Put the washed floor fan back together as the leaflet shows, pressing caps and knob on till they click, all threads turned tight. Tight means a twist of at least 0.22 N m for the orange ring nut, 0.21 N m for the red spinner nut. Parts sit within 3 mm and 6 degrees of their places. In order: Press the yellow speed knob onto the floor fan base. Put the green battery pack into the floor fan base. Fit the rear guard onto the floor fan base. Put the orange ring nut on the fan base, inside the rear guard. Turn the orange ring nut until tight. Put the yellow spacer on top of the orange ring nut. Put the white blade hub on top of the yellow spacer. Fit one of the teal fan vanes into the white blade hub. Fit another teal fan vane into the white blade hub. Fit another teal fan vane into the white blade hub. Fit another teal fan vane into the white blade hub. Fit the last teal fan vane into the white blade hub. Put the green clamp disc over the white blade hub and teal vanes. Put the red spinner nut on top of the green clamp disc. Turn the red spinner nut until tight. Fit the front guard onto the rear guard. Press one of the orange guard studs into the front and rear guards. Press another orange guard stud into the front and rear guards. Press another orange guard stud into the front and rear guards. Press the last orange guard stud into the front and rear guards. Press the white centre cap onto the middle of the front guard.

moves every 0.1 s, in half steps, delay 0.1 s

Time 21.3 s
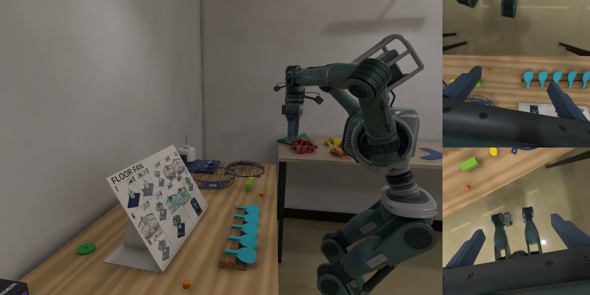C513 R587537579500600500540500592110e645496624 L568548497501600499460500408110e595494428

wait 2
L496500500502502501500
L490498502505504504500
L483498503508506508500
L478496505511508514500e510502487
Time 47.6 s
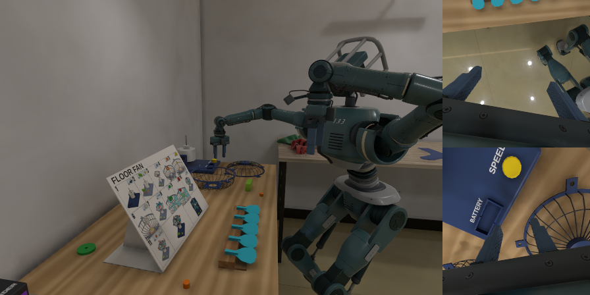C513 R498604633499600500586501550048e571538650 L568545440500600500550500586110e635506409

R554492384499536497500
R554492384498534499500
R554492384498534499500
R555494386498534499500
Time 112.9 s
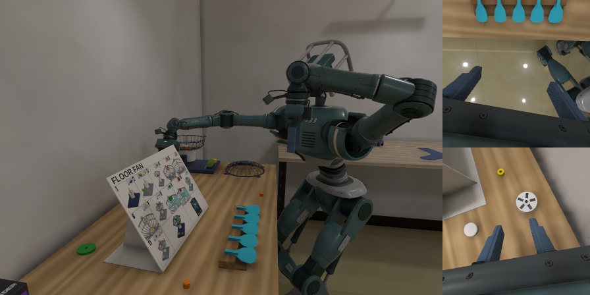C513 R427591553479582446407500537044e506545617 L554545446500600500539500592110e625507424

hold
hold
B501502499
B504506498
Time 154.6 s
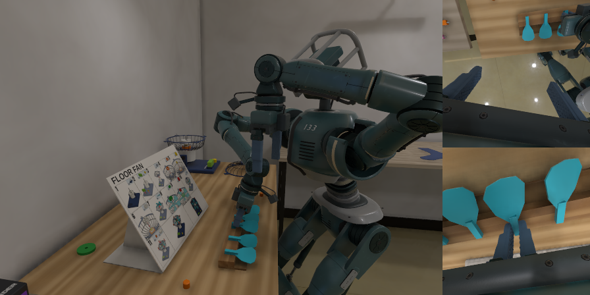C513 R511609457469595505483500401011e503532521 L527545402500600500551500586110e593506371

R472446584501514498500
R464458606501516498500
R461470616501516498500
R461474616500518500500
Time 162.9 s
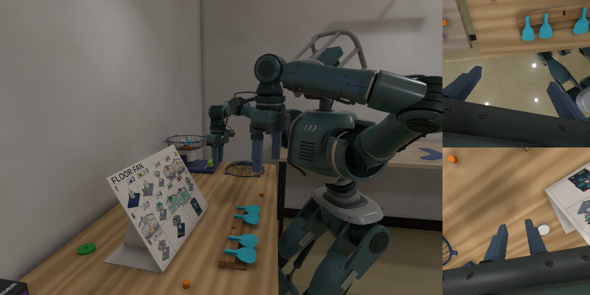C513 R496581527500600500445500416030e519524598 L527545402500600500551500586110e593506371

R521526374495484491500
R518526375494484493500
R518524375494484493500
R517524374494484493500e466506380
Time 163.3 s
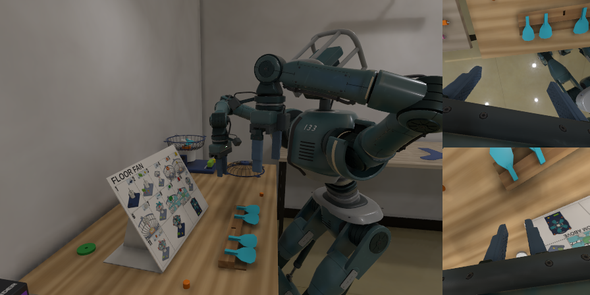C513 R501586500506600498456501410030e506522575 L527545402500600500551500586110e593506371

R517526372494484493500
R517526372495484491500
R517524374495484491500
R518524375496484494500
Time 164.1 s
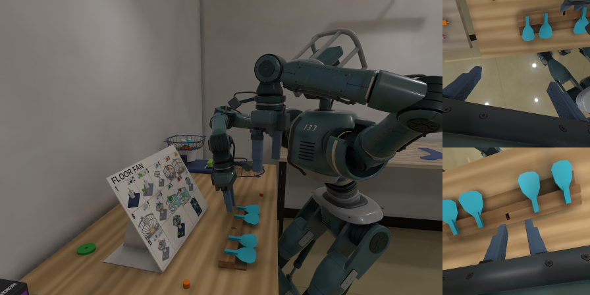C513 R509597447518598497478501402030e502532524 L527545402500600500551500586110e593506371

R506568461
R500554485498498499500
R500528496
hold
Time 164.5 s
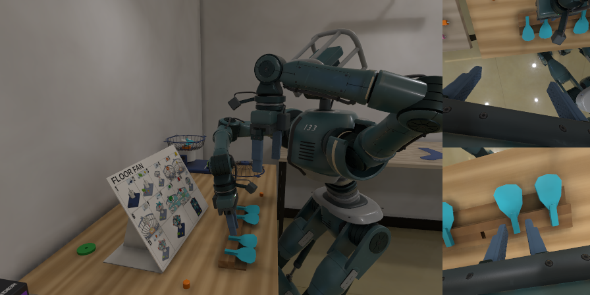C513 R510609437520598497483500401030e506542512 L527545402500600500551500586110e593506371

hold
hold
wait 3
R500500504502502501500
R501502507503502499500
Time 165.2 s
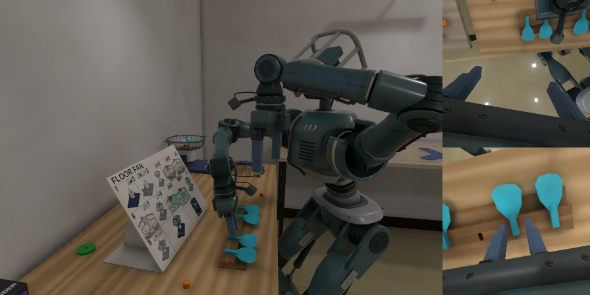C513 R510610437520598496483500401030e506542512 L527545402500600500551500586110e593506371

R501510507503500499500
R501520503
R500524500
R500522500
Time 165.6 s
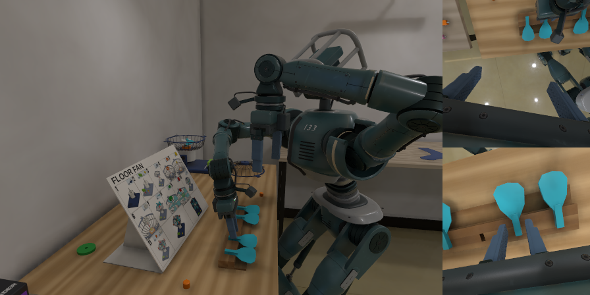C513 R510612438520598498482502402030e506543512 L527545402500600500551500586110e593506371

R500514500
hold
hold
R502500501500500500470
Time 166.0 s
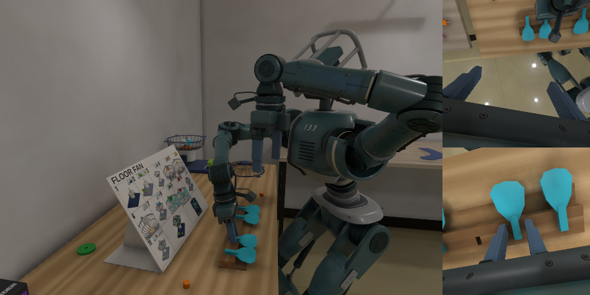C513 R510616438520598498482502402030e506545512 L527545402500600500551500586110e593506371

hold
hold
hold
hold
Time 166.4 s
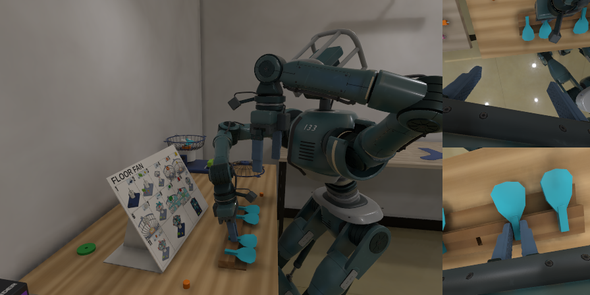C513 R510616438520598498482502402013e506545512 L527545402500600500551500586110e593506371

R500500500
hold
hold
R499468502500502500500
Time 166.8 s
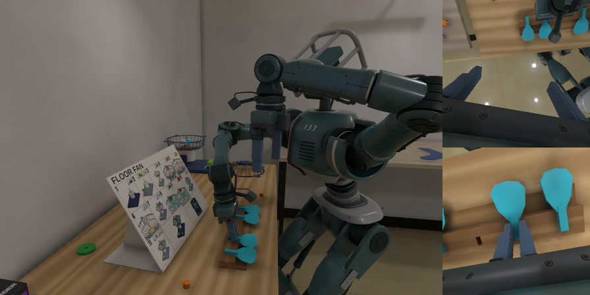C513 R510616438520598498482502402011e506545512 L527545402500600500551500586110e593506371

R495438511500506500500
R485430544500518500500
R475442581501530498500
R467454604499538497500
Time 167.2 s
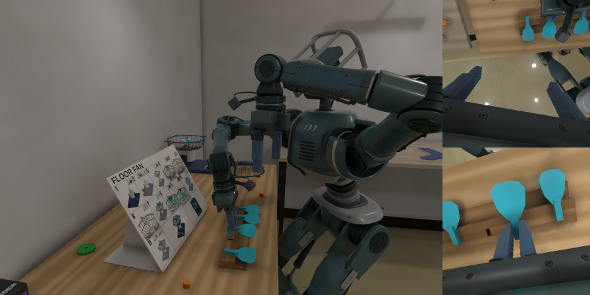C513 R509606442519598497476501403011e504539518 L527545402500600500551500586110e594506371

R466464607499540497500
R463468613501542498500
R463470613501542498500
R463470613501542498500e511472623
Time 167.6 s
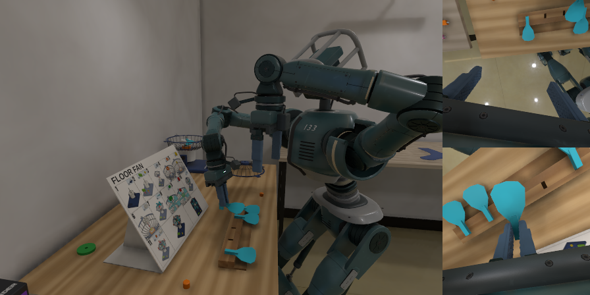C513 R502597465518598490449501414011e499531544 L527545402500600500551500586110e594506371

R463470613501542498500e522474619
R463470613501542498500
R463468613500542500500
R463468613500542500500
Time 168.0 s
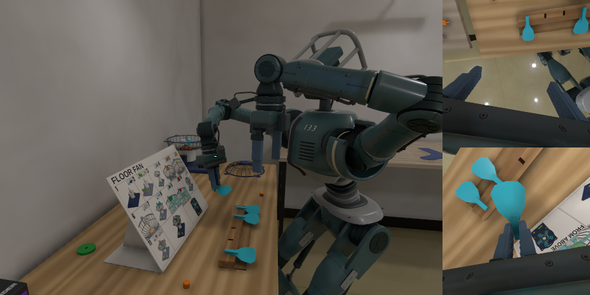C513 R494590489515598484425501434011e503526570 L527545402500600500551500586110e594507371

R462470610500542500500
R461470612501542498500
R463470613501540498500
R461470612500540500500
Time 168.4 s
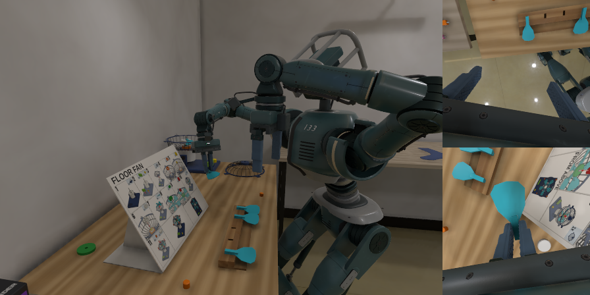C513 R486583513509597479408501461011e513526592 L527545402500600500551500586110e594507371

R462470610500542500500e559508565
R462470610500542500500
R462468610500540500500
R462470615500542500500
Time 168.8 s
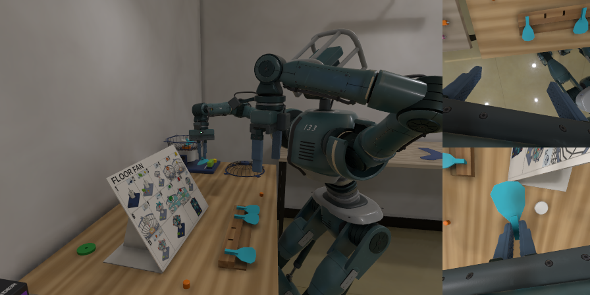C513 R478577537503597476400501491011e526529606 L527545402500600500551500586110e594506371

R462470615500542500500
R460470614500542500500
R461468612501540503500
R460468614501542503500
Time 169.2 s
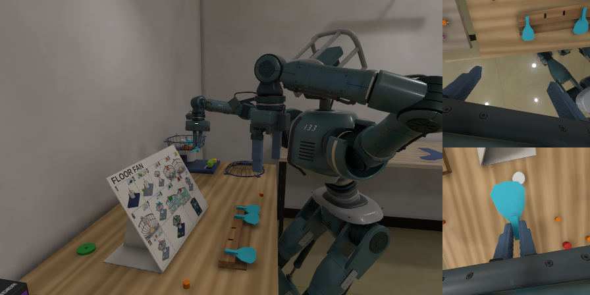C513 R469570562495597476403501522011e534533614 L527545402500600500551500586110e594506371

R460470614502542501500e515494506
R460470614500542500500
R463468613502542501500
R461468616502542501500
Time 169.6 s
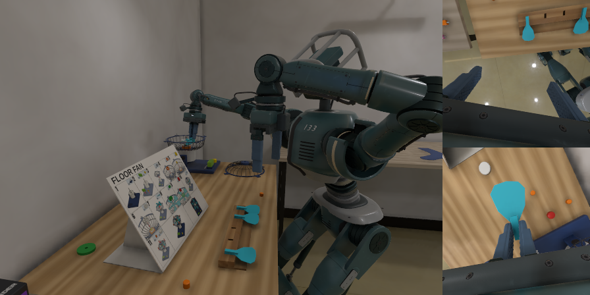C513 R461563587488597478414501551011e538532616 L527545402500600500551500586110e594507371

R460468614501542503500
R462470610501540503500
R464470606502538501500
R470476583502530501500
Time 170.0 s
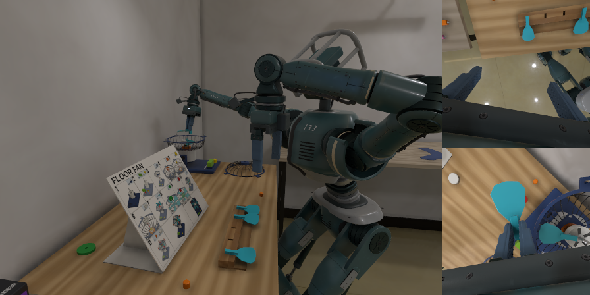C513 R453556612481597482434501575011e534529613 L527545402500600500551500586110e594507371

R477484556504522502500
R487490529
hold
hold
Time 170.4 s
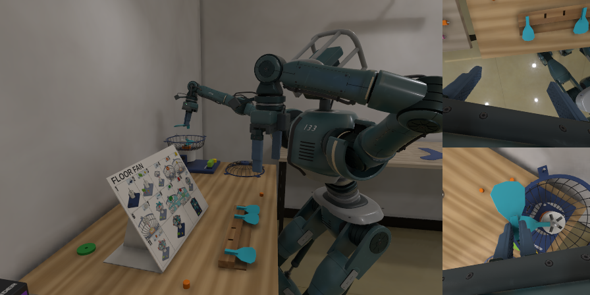C513 R449553625478597486448500585011e527525606 L527545402500600500551500586110e594507371

hold
R500500500
B498497502
B494492505
B489485509
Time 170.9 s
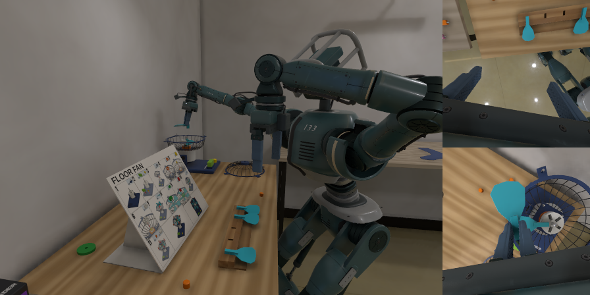C513 R449553625478597487448500585011e527525606 L527545402500600500551500586110e594506371

B485479513
B482475516
B480471519
B477467521
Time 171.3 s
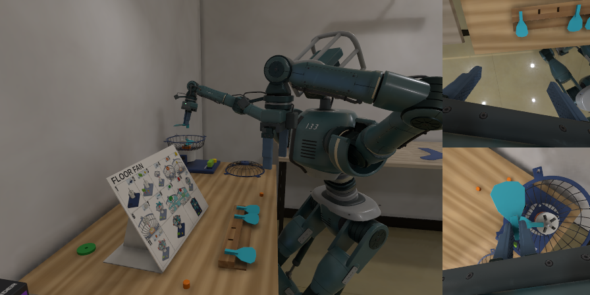C513 R448553629478597486444500583011e526525613 L534545409500600500548500588110e602507380

B475465522
B475464523
B475464523
B476465522
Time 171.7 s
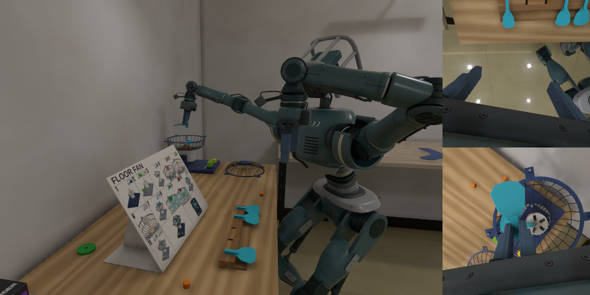C513 R445553636480597484438500579011e524525628 L548545424500600500541500591110e619507403

B477467521
B478469520
B481473518
B484478514
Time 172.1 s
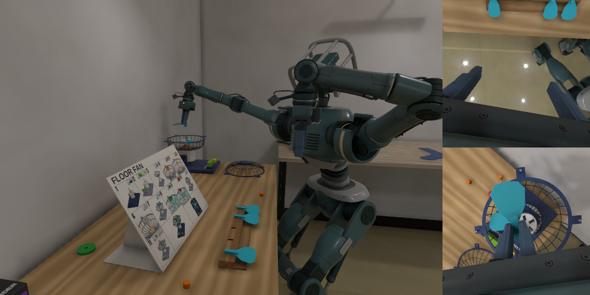C513 R443553642480597483434500575011e523525636 L557545436500600500536500593110e628507416

B488483511
B492489507
hold
hold
